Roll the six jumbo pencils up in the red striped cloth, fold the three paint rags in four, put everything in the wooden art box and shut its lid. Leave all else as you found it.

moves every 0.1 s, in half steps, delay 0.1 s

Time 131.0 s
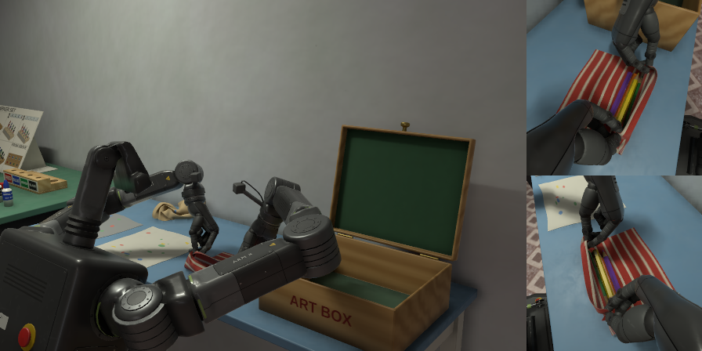C514 R485635570460579453485545588000t519548621i525559627m506550623r490543556l478542551e522590494 L452635598459577450412452498000t519446619i527440626m505459618r490457555l478458551e376611620

hold
Lt503473481
hold
hold
hold
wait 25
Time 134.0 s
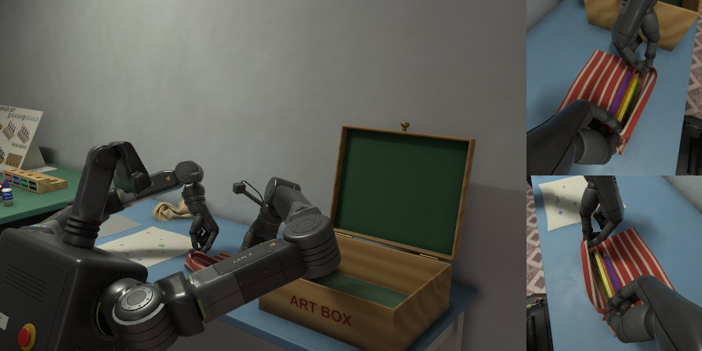C514 R485635570460579453485545588000t519548621i525559627m506550623r490543556l478542551e522590494 L452635598459577450412452498000t518445619i527440626m505459618r490457555l478458551e376611620

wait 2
R502498499 L501498502498500501500
R504498502502500496500 L504498505497500502500
R506498508505500494500e502514506 L506500508495500504500
R509498511507500492500e503520508 L509500511495500504500
R509500511508500494500e506530511 L509502511495500506500
R511500511506500495500e504530512 L509500511495500506500
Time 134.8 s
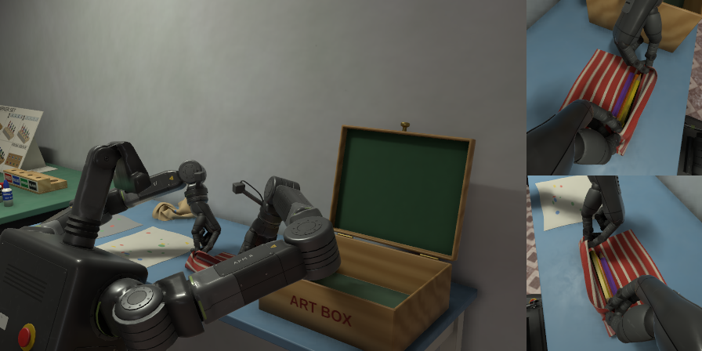C514 R487636572463582455487543589000t519548621i525559627m506550623r490543556l478542551e523593495 L454636600457574447413450500000t518445619i527440626m505459618r490457555l478458551e380611619

R513500510506500495500e505530509 L510500513494500505500
R513498510507500492500e501514507 L510500513494500505500
R509500508507500492500e501512504 L509504511494500505500
R507500509508500494500e501510504 L509502511495500504500t503473481
R507502509508500494500e501512507 L509504511495502504500
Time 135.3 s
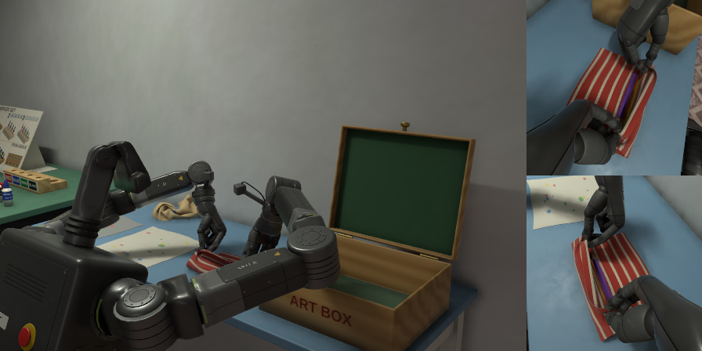C514 R489636575467585460489539591000t519548621i525559627m506550623r490543556l478542551e524596496 L456636603454569444416446502000t518445619i527440626m505459618r490457555l478458551e384611618

R510502510507500492500e501512504 L510502513495502504500
R510498510507500492500e500506503 L509500511495500504500t503472480i491528487m499507496
R509500508506502495500e500500503 L506502508498500504500
R508498507505500496500 L505500506498500504500
R505500504505500496500 L504500505i491529487m499508495
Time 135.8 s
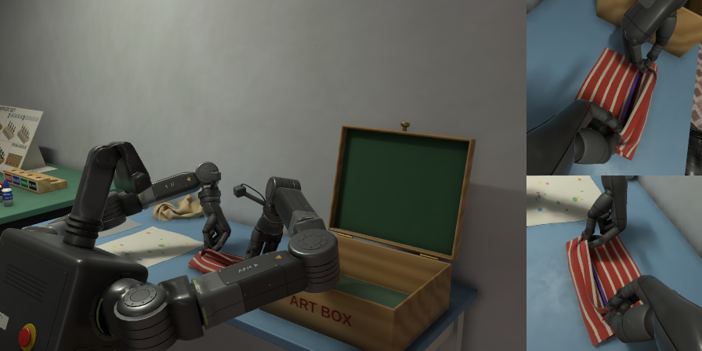C514 R492637578471589465491534594000t519548621i525559627m506550623r490543556l478542551e524598496 L459637606452565441418443505000t519445619i528440627m505459618r490457555l478458551e389611616

hold
Li491529487
Li492530486
Lt504471479
Lm499508495
